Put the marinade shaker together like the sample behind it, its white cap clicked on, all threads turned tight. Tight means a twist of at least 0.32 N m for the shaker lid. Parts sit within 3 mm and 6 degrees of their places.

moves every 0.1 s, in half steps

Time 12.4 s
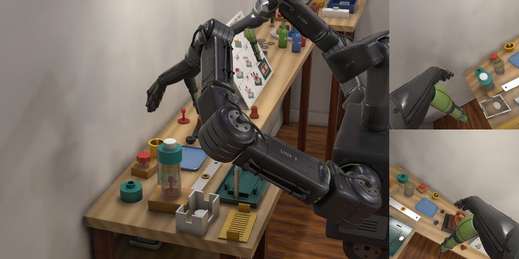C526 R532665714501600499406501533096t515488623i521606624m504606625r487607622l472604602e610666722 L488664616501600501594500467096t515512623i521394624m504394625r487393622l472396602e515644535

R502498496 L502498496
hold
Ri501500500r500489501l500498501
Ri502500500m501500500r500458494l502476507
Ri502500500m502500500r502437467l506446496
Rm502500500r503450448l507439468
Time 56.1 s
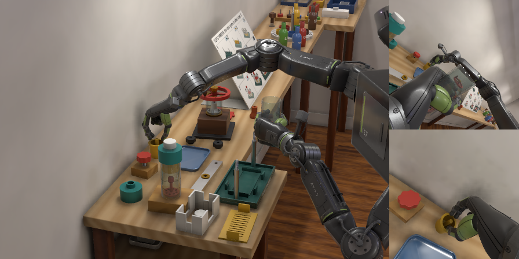C526 R468734716494600502406494533026t515526624i524567626m506567625r490540566l478539560e559676750 L553695676517494598599505484010t514475622i517445622m505455620r487452620l471438609e597734563

hold
hold
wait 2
Rt500505500i500494500m500495500
hold
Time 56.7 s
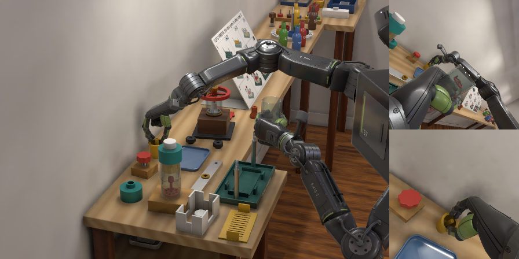C526 R468735716494600502406494533021t515528624i524564626m506564625r490540566l478539560e559677750 L553695676517494598599505484010t514475622i517445622m505455620r487452620l471438609e597734563

Rt500505500i500494500m500495500
Rt500504500i500494500m500495500
Rt500504500i500494500m500495500 Lt501465488l500503499
Rt500504500i500493500m500495500
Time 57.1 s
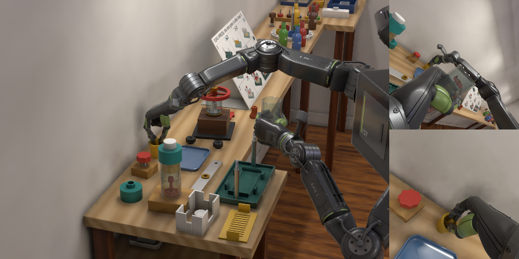C526 R468735716494600502406494533009t515534624i524557626m506558625r490540566l478539560e559677750 L553695676517494598599505484010t514475622i517445622m505455620r487451620l471438608e597734563

Rt500504500i500493500m500495500
Rt500504500i500494499m500495500
Rt500502499i499497498m500499499
Rt501509497i498496498m500497498r500500499l500500499
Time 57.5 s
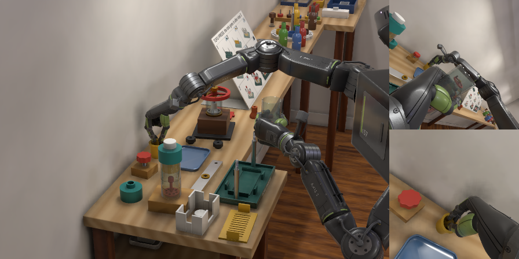C526 R468735716494600502406494533005t515534625i524553625m506556626r490540566l478539559e559677750 L553695676517494598599505484010t514475622i517445622m505455620r487451620l471439608e597734563

Rt502515494i498494497m499494496r500500497l501500497
Rt502516494i498493497m499493496
R504492499i498492497r500500497l501501497
R504476499t501514496m500492497r500500497l501500498
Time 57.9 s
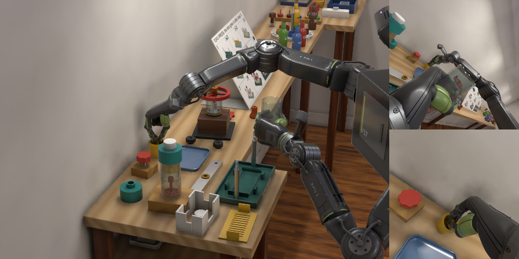C526 R468734716494600502406494533001t515537623i524552625m506555625r490540562l479540556e559677750 L553695676517494598599505484010t514475622i517445622m505455620r487451620l471439608e597734563

R506456497t501513496r500500497l500500498
R513444493r500500497l500500498
R526438487500498500500
R548430477498494500500t501514495r500501497l500501498
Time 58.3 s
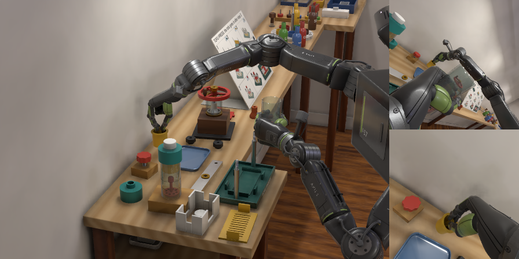C526 R471723714494600502406494532002t515537624i524552625m506555625r491540559l479540554e560672751 L553695676517494598598505484010t514475622i517445622m505455620r487451620l471439608e597734563

R565424467494492499500e528462527
R576422461494490499500
R580424458494490499500m500492496r499501499l500501498
R582426458493490497500
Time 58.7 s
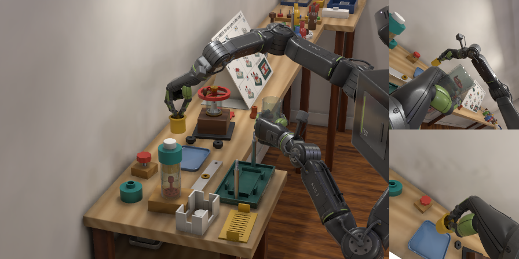C526 R487706706494600496404495526002t515537624i524552625m506555625r490541557l478541552e567665758 L553695676517494598598505483010t514475622i517445622m505455620r487451620l471439608e597734563

R580428458495490497500
R581428456495488497500r500501499
R583428454493488497500
R583430454493490497500
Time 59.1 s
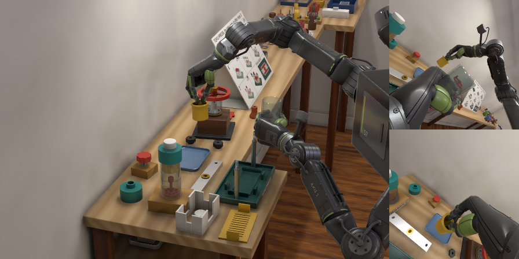C526 R504691697496600492402497518002t515537624i524552625m507555625r490542556l478541551e572659761 L553695676517494598598505483010t514475622i517445622m505455620r487451620l471439608e597734563

R583432456493490497500
R583432454493490497500
R583434454495490497500e515462491
R584436451495490497500
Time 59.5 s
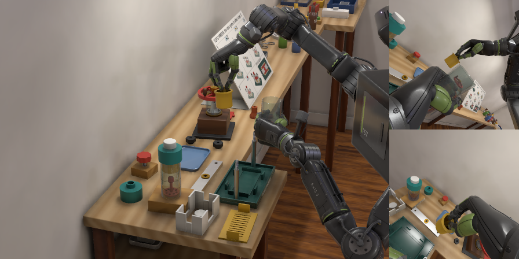C526 R521677687498599487401499511002t515537624i524552625m507555625r490542556l478541551e575653760 L553695676517494598598505484010t514475622i517445622m505455620r487451620l471439608e597734563

R584436451493490497500
R584438449493488497500
R582440452495490497500
R582444452495490497500
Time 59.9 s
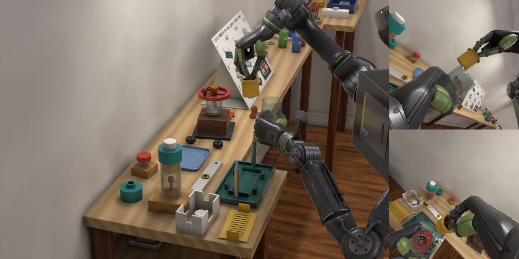C526 R539664677500598483400501504002t515537624i524552625m507555625r490542556l478541551e577645756 L553695676517494598598505484010t514475622i517445622m505455620r487451620l471439608e597734563

R575452455496492499500
R557470467498496498500t500514495i498494498m499491495r500501500
R535488479e508480488
R518498488
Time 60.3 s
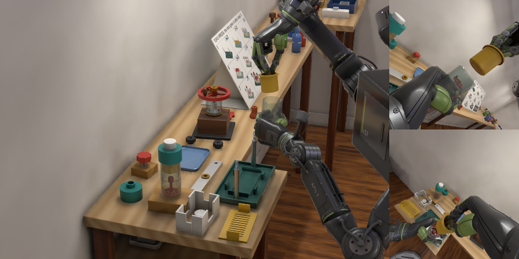C526 R549659670502598481400502501002t515537624i524552626m507555625r490543556l478541551e579639752 L553695676517494598598505484010t514475622i517445622m505455620r487451620l471439608e597734563

R509498494
R507498497
hold
hold
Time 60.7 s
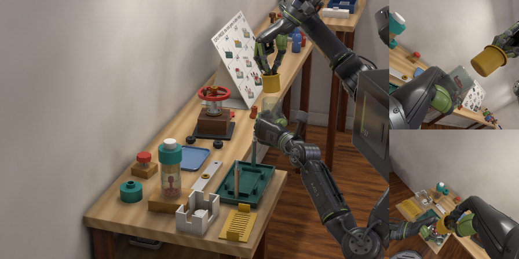C526 R550659670502598481400502501002t515537624i524552626m506555625r490543556l478541551e579638751 L553695676517494598599505484010t514475622i517445622m505455620r487451620l471439608e597734563

hold
hold
R505506493498500502500
R508516488497500505500
R508520488497500505500
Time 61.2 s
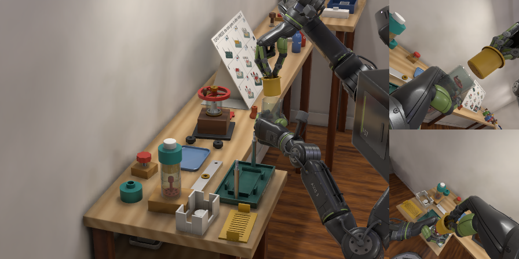C526 R551662668500598480400500501002t515537624i524552626m506555625r490543556l478541551e579638751 L553695676517494598599505484010t514475622i517445622m505455620r487451620l471439608e597734563

R507516493
R504512497500500502500
R502510500505500503500
R504508497511500506500
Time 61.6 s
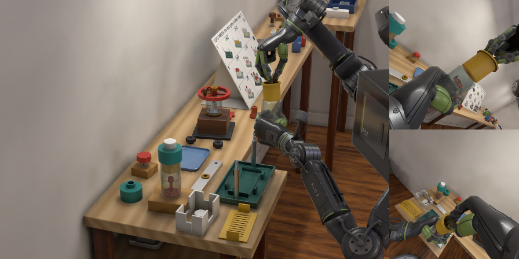C526 R551665668498598482400498501002t515537624i524552626m506555625r490543556l478541551e578639752 L553695676517494598599505484010t514475622i517445622m505455620r487451620l471439608e597734563

R506504491518500509500
R510504486520500510500
R509504484520500508500
R508510488515500505500
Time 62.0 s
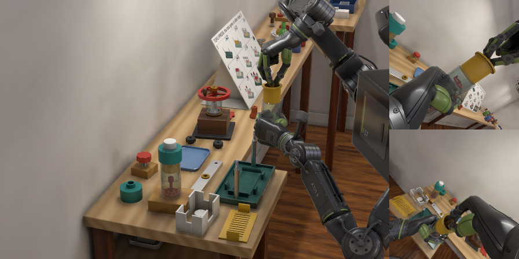C526 R552666666492600496400492500002t515537624i524552626m506555625r490543556l478541551e578634745 L553695676517494598598505484010t514475622i517445622m505455620r487451620l471439608e597734563

R506516491507500503500
R504526497502500502500
R502534500
R502536500e496506503
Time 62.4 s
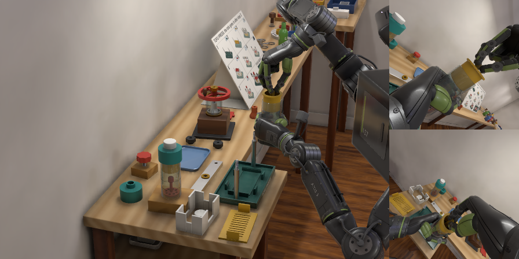C526 R552672665491600498400491500002t515537624i524552626m506555625r490543556l478541551e577635743 L553695676517494598599505484010t514475622i517445622m505455620r487451620l471439608e597734563

R502530500
R504514499
R504504499
hold
hold
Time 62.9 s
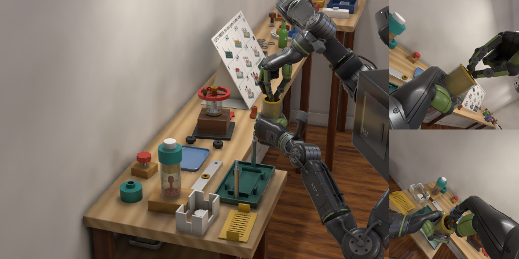C526 R552676665491600498400491500002t515537624i524552626m506555625r490543556l478541551e576635744 L553695676517494598599505484010t514475622i517445622m505455620r487451620l471438608e597734563

R502496500t500510496i499496498m499493496
R502492500t500503499i500499500m500498499
R504476499t500499500i500501500m500501500
R502462502t500497500i500503500m500503500
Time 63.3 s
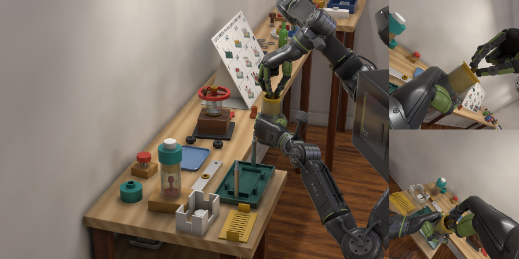C526 R552674665491600498400491500004t515536624i524553626m506556625r490543556l478541551e577635743 L553695676517494598599505484010t514475622i517445622m505455620r487451620l471438608e597734563

R494462513500502500500t500495500i500505500m500505500
R482470532500504498500t500483500i500519500m500517500r500499502l500500503
R464486558499506496500t500473500i500528499m500527500r500498506l500499503
R449500577500510492500t500470500i500533499m500527500r500499504l501498506
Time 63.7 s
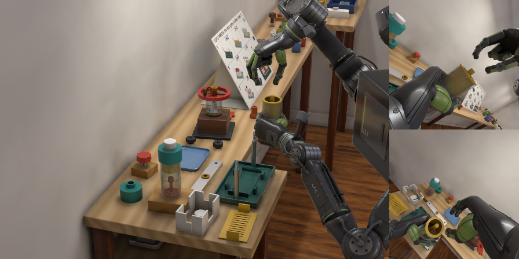C526 R546669674493600498400493503048t515515625i524576626m506579626r490541560l478541554e578637749 L553695676517494598599505484010t514475622i517445622m505455620r487451620l471438608e597734563

R443510586500512492500t500480500m500520500l500499504e509542557
R440512589500512492500i499511500r500500502l500500503e512542555
R442514589500512492500l500500502e511542549
R441516587500514492500r500500502
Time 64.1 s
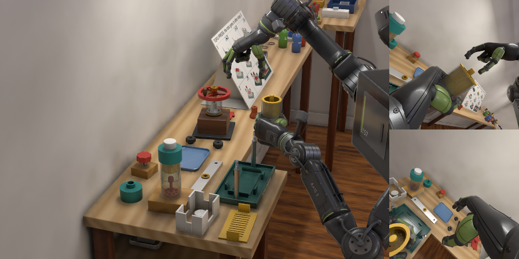C526 R535672692499600498401500511078t515500624i524593625m506593626r490541562l478540557e580646761 L553695676517494598599505484010t514475622i517445622m505455620r487451620l471438608e597734563

R439516585500514492500r500500502
R437516585500514490500r500500502l500500501
R439516585499512492500r500500502
R439516585499512492500
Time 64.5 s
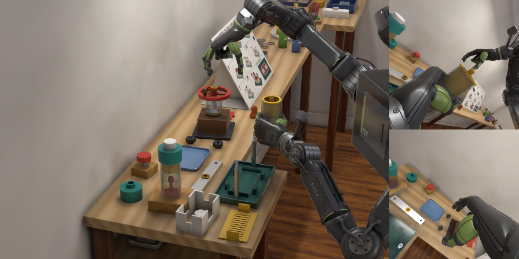C526 R519676713507600497403508522078t515500624i523593625m506593626r490541565l478540559e581655767 L553695676517494598599505484010t514475622i517445622m505455620r487451620l471438608e597734563

R439516585500514492500r500499501
R436516583500514492500r500499501l501499501e499510504
R440516579499512492500
R444514572499510494500
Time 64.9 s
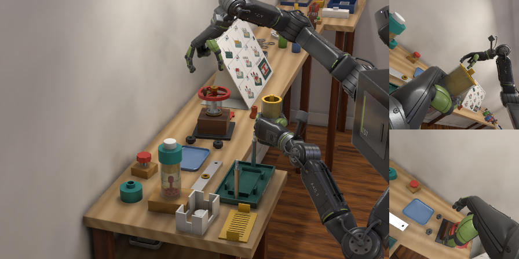C526 R506680732514599495406515531078t515500624i523593625m506593626r490540566l479539560e581658768 L553695676517494598599505484010t514475622i517445622m505455620r487451620l471438608e597734563

R458514555
R474508533500502500500
R488502514
hold
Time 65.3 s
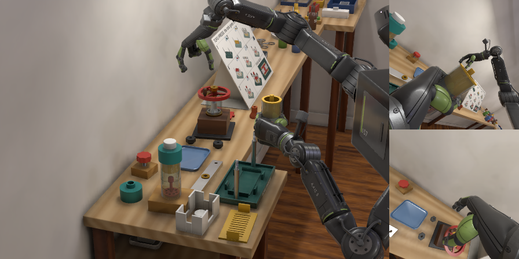C526 R500683739515599494407516533078t515500624i523593625m506593626r490540566l479539560e579659768 L553695676517494598599505484010t514475622i517445622m505455620r487451620l471438608e597734563

hold
R504496497
B500500501
B504504510
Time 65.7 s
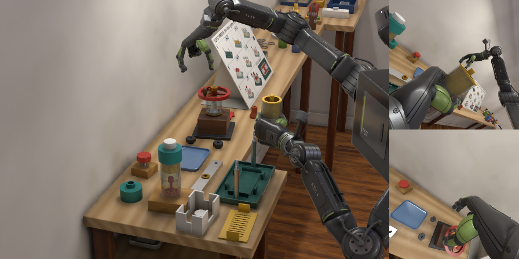C526 R500683738515599494407516533078t515500624i523593625m506593626r490540566l479539560e579659768 L553695676516494598599505484010t514475622i517445622m505455620r487451620l471438608e597734563

B510510525
B516517542
B520523555
B523526564
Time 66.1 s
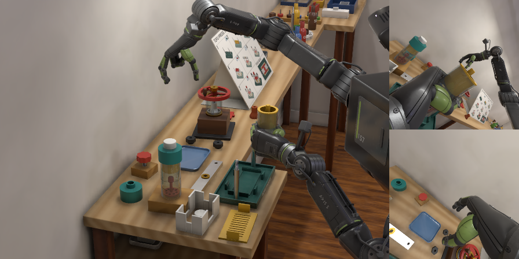C526 R485683708515599496403516520078t515500624i523593625m506593626r490540566l479539560e562659751 L546695654503494600600505497010t514475622i517445622m505455620r487451620l471438608e604734550

B524527566
B523525562
B519521552
B514516539
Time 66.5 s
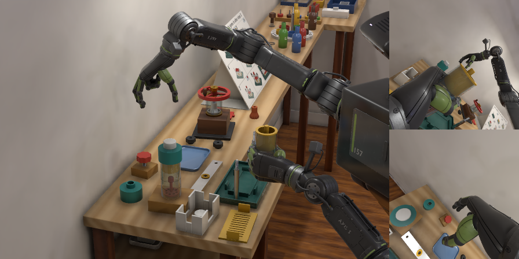C526 R472683666516599500401516503078t515500624i523593625m506593626r490540566l479539560e540659722 L541696624486494599599505515010t514475622i517445622m505455620r487451620l471438608e617734532

B508508521
hold
hold
hold
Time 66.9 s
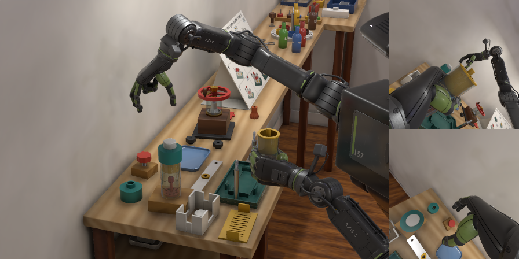C526 R471682663516599500401516501078t515500624i523593625m506593626r490540566l479539560e536659716 L542695621484494598598505517010t514475622i517445622m505455620r487451620l471438608e620734529

hold
hold
hold
hold
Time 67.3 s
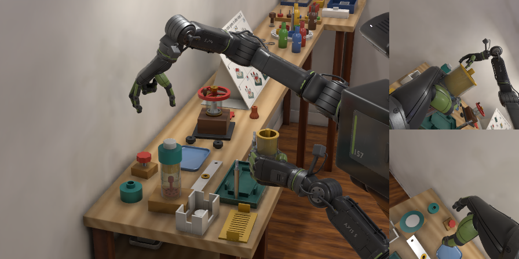C526 R471683662516599500401516500078t515500624i523593625m506593626r490540566l479539560e536659716 L541695620483494598598505517010t514475622i517445622m505455620r487451620l471438608e620734528

hold
hold
R494514497
R483534489
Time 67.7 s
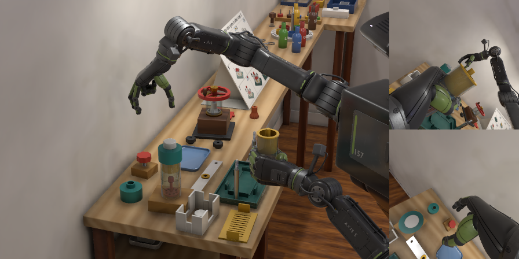C526 R470684662516599500401516500078t515500624i523593625m506593626r490540566l479539560e536660716 L541695621484494598598505517010t514475622i517445622m505455620r487451620l471438608e620734529

R472556484
R464572481
R462582480 L502498498
R465584479
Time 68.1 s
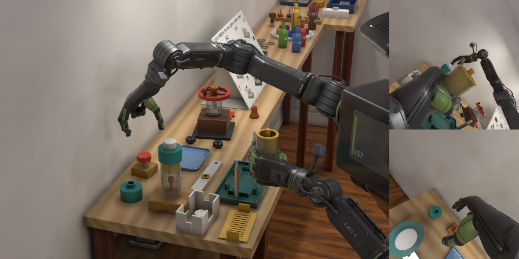C526 R462702658516599500401516500078t515500624i523593625m506593626r490540566l479539560e532665713 L541695621483494598598505517010t514475622i517445622m505455620r487451620l471438608e620734528

R465588479
R467588477
R471582478
R475572480
